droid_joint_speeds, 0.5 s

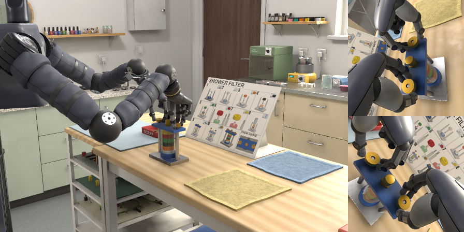R joints 47 21 -43 93 51 -78 -5, 576 -48 1004, 0 -1 -100, 63 77 -1, 27, tips 13 26 124, 24 67 125, 6 68 125, -10 42 56, -22 42 51. L joints 50 31 -56 109 43 -77 27, 527 51 1004, -1 0 -100, -82 57 1, 28, tips 17 -26 124, 23 -68 125, 6 -69 125, -10 -42 56, -22 -42 51. Torso joints 784. Base. Camera 290 -1450 1370, 19 96 -23, 98 -20 -2

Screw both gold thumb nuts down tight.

[0.26, -0.11, -0.07, -0.58, 0.77, -0.27, -1.42, 0.93, 0.007, 0.043, -0.013, -0.002, -0.020, -0.005, 0.001, -0.021, -0.007, -0.001, -0.001, 0.011, 0.001, -0.002, 0.009, -0.06, -0.34, -0.04, 0.01, -0.73, -0.79, 1.12, 0.92, -0.001, -0.037, -0.011, -0.002, 0.017, -0.005, 0.002, 0.015, -0.005, -0.001, 0.003, 0.012, 0.001, 0.004, 0.010, 0.000, 0.000, 0.000, 0.000]
